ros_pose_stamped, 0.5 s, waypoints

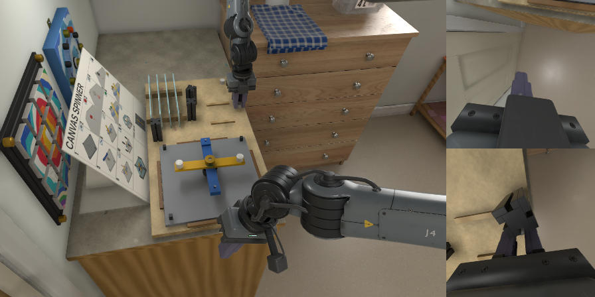R 117 -341 841, 0 0 -100, -100 0 0, 19. L 294 250 966, 38 0 -93, -93 0 -38, 0. Base. Camera 373 506 1572, -16 -65 -74, -98 19 4
right_pose: {position: {x: 0.1175, y: -0.3408, z: 0.8412}, orientation: {x: 0.708, y: -0.707, z: -0.001, w: 0.001}}
right_gripper: {position: 0.0189}
left_pose: {position: {x: 0.2937, y: 0.2503, z: 0.9660}, orientation: {x: -0.693, y: 0.695, z: -0.137, w: 0.135}}
left_gripper: {position: 0.0000}
base: {forward: 0.0000, left: 0.0000, turn_left: 0.000}

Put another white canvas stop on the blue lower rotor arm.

right_pose: {position: {x: 0.1362, y: -0.2960, z: 0.8919}, orientation: {x: 0.707, y: -0.707, z: -0.001, w: 0.002}}
right_gripper: {position: 0.0003}
left_pose: {position: {x: 0.2936, y: 0.2500, z: 0.9661}, orientation: {x: -0.693, y: 0.695, z: -0.137, w: 0.135}}
base: {forward: -0.0001, left: 0.0000, turn_left: 0.000}
